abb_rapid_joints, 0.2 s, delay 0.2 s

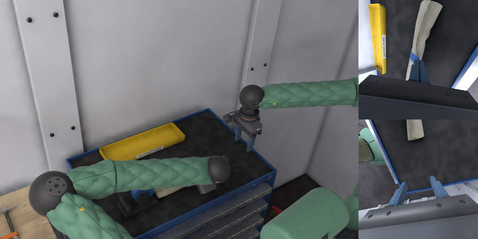R joints 144 52 -124 122 -58 84 149, 591 -237 119, 0 0 -100, 100 1 0, 60. L joints 121 31 -100 136 -104 85 16, 574 0 52, 60 0 -80, -80 -1 -60, 1. Torso joints 497. Base. Camera -259 606 1148, 66 -42 -62, -51 -86 4
T_ROB_R: MoveAbsJ [143.7,51.6,-123.9,122.4,-58.4,83.9,149.0], vmax, fine, tool0;
T_ROB_R: g_MoveTo 59.5;
T_ROB_L: MoveAbsJ [120.7,31.0,-100.1,135.9,-103.9,84.7,16.4], vmax, fine, tool0;
T_ROB_L: g_MoveTo 1.4;
Set_torso [497.1];
Set_base [0.0,0.0,0.0];

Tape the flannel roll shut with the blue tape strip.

T_ROB_R: MoveAbsJ [143.7,51.7,-123.9,122.4,-58.4,83.9,149.0], vmax, fine, tool0;
T_ROB_R: g_MoveTo 59.0;
T_ROB_L: MoveAbsJ [117.9,32.1,-98.0,129.1,-86.9,82.7,6.6], vmax, fine, tool0;
T_ROB_L: g_MoveTo 0.0;
